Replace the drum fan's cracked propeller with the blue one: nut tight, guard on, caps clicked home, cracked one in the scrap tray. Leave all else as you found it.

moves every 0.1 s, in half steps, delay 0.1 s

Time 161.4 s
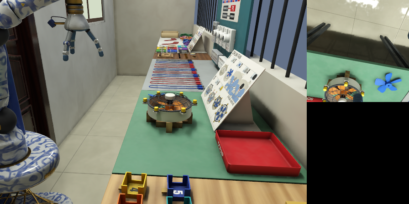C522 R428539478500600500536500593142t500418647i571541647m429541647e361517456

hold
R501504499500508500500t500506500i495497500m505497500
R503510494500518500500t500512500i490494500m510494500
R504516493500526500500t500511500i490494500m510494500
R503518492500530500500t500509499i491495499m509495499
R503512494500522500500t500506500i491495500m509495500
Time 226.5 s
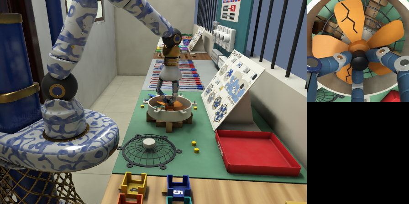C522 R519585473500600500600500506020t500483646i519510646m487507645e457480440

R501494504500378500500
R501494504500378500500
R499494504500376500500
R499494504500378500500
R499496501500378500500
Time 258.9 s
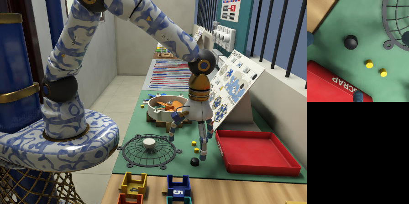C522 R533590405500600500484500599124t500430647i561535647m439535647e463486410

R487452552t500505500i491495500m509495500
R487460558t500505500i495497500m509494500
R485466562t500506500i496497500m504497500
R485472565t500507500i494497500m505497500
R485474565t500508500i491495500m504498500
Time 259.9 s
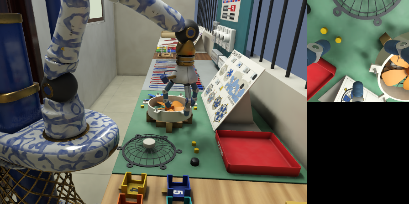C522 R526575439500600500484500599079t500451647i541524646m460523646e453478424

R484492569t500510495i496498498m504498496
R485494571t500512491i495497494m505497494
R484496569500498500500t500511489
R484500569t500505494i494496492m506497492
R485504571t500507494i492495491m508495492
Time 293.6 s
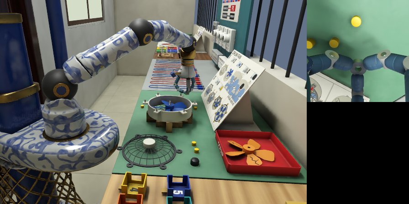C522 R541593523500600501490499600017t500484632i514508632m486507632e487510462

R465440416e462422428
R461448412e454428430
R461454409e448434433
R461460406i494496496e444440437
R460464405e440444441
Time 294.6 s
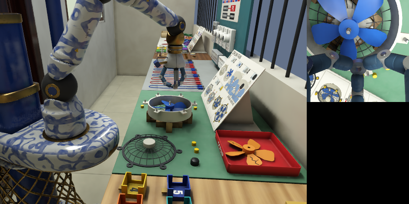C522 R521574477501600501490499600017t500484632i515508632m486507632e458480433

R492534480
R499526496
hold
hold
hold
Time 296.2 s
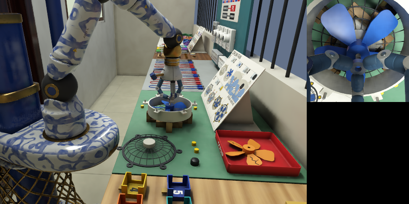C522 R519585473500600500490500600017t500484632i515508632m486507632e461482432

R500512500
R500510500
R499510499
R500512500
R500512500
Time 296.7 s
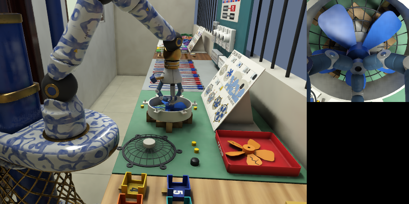C522 R519588473500600500490500600017t500484632i515508632m486507632e463482433

R500510500
R500510500
R500512500
hold
R500500500
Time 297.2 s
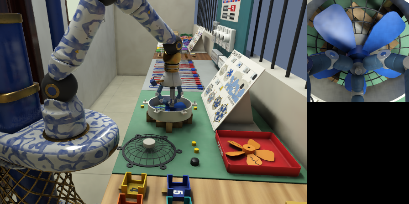C522 R519591473500600500490500600016t500484631i514508631m486507631e464483433

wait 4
Ri495496497
Rm505498497
Rt500501500i498498499m502499499
Rt500499500i500501500m499500500
Ri501501500
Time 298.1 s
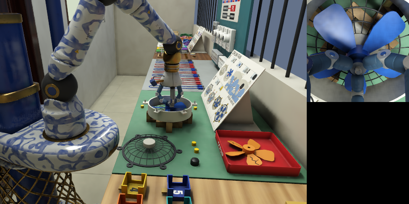C522 R519591473500600500490500600018t500483632i515508632m486508632e464483433

Rt500498500i501501500m499501500
Rt500498500i502501500m498501500
Rt500496500i504502500m496502500
Rt500496500m496503500
Rt500496500i504502500m497502500
Rt500498500m499501500
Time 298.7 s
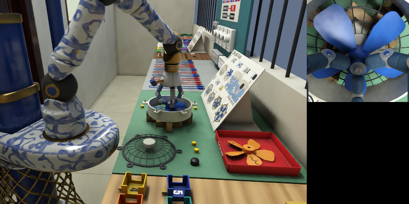C522 R519591473500600500490500600026t500479631i519510631m482510631e464483433

R500498500
R500482497t500501500i500500501
R500460497
R501450493t500500501m499501501
R503452486i499500500
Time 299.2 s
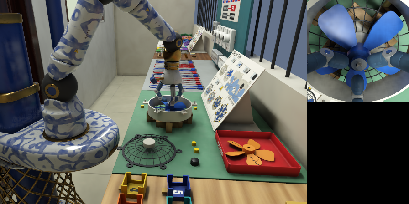C522 R519585473500600500490500600028t500478631i520511632m481510631e460481432

R503466486i500501500
hold
hold
hold
hold
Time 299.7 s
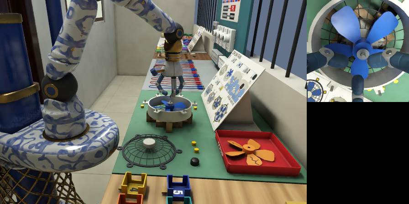C522 R520580471500600500490500600030t500478632i520512632m480511632e458480432

Rt500496504i503502504m496502504
Rt500481513i516509513m484510513
Rt500464516i535520516m465520516
Rt500451510i543525510m457525510
Ri536521502m464521502
Rt500475498
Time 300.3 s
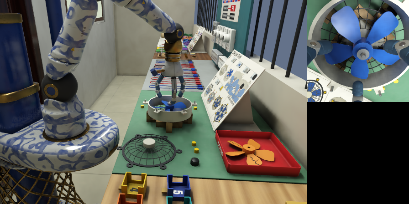C522 R520580471500600500490500600115t500435649i557533649m443533649e458480432

Rt500489498i509505498m491505498
hold
Rt500500499i500500499m500500499
R503486489t500509500i494497500m506497500
R506470475t500513500i490494500m510494500
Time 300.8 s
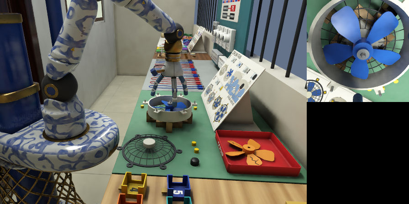C522 R520580470500600500490500600142t500419647i570540647m430540647e458480431

R509468455500498500500t500512500i490494500m510494500
R513478439t500508500i491494500m509495500
R516488428t500505500i491495500m509495500
R516494425500498500500t500504500i496498500m504498500
R516500425t500504500i494496500m507496500
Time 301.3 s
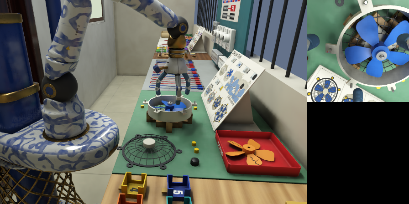C522 R523574456500600501489499599112t500435647i555532647m445532647e453478427

R516504425499498501500t500506500i496498500
R518506424t500508500i491495500m509495500
R518506427499498499500t500508500i491495500m504498500
R516510428499498499500t500507500i490494500m507496500
R515512427t500506500i496498500
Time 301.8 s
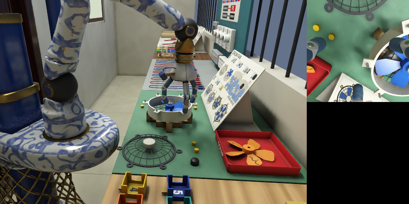C522 R527575436500600501487499599092t500445647i546526647m453527647e454479422

R516516425t500506500i496498500m509495500
R516518428499498499500t500507500i495497500m509495500
R515522429t500508500i490494500m510494500
R515524429500498500500t500512500i490494500m505497500
R516528431500498500500t500512500i490494500m505497500
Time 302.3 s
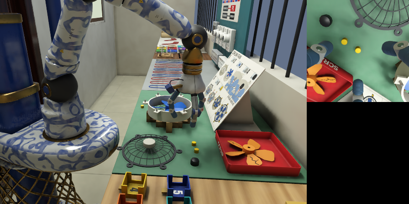C522 R531580417500600500486500599069t500456647i536521647m464521647e459482414

R516534434t500506500i495497500m506497500
R513544442499498499500t500506500i495497500m510494500
R510552448t500507500i495497500m506497500
R507556465t500509500i495497500m505497500
R503552483i495497500m505497500
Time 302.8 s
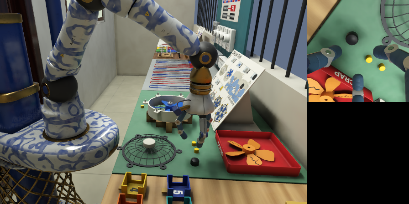C522 R535592401500600501484499599046t500469647i527515647m473516647e465488406

R500534494t500506500i495497500m505497500
R499514499t500503499i497498499m502498499
Rt500507497i493496497m506496497
Rt500501500i498499500m502499500
hold
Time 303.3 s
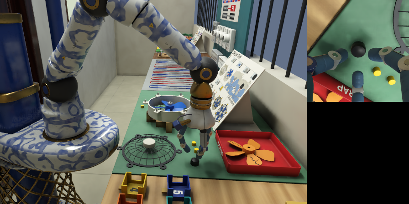C522 R535598400500600500484500599030t500478645i520511645m480512645e467490405

R500516500500498500500
R501538501t500499500
R501546501
R500540500
R499522499
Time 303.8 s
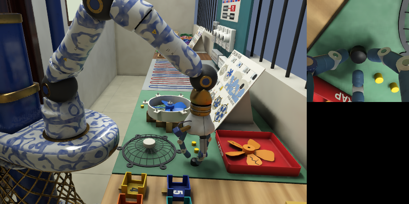C522 R535605400500600500483500599032t500476647i520512647m479512647e471493404

R499510499
hold
Rt500501500i498499500m501499500
Rt500505500i495497500m505497500
hold
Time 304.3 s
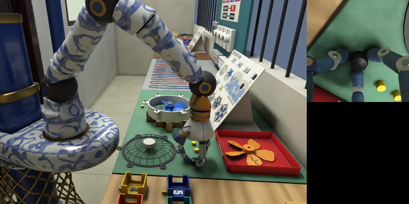C522 R535607400500600500483500599029t500477647i519511647m481511647e471493403

Rt500505500i495497500m505497500
Rt500501500i497499499m503499499
Rt500504498i493496497m507496497
Rt500507496i489494494m511494494
Rt500509496i488493494m512493494
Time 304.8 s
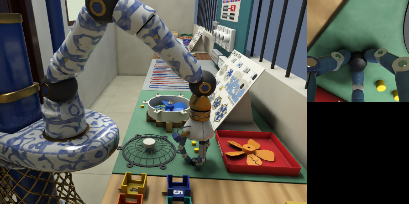C522 R535607400500600500483500599023t500480646i516509647m483510647e471493403

hold
hold
R499480504500494500500i489494494
R497460511500486500500
R493448530499472501500
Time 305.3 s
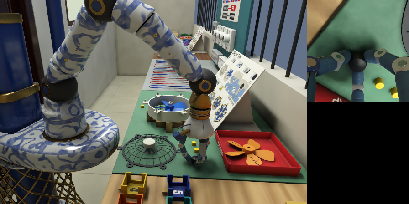C522 R535603401500600500479500598022t500481646i516509646m483509647e469492404

R490446549499458501500
R485448562500452500500
R484450569500448500500
R484454572501450501500
R484458575501450501500
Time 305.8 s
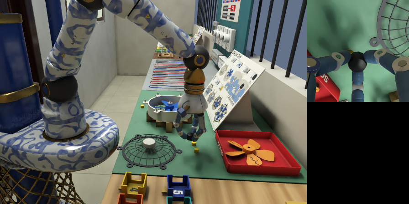C522 R531590417500600499440501580022t500481646i516509646m483509647e462485411

R482460573501450501500
R482460576501448501500
R482462576501450501500
R482464576501450501500
R484466578500450500500
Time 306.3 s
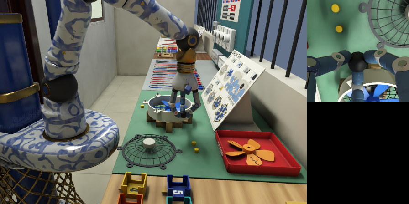C522 R527579437500600500411500545022t500481646i516509646m483509647e456481417

R484468578500450500500
R481470580501448501500
R481472580501448501500
R481474580501450501500
R484478580501452501500
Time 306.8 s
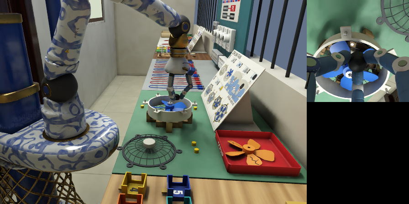C522 R522571458500600499400500500022t500481646i516509646m483509647e455479422

R484488578501452501500
R485500568500458500500
R490518544500470500500
R496532521501482501500i490495495
R497526506
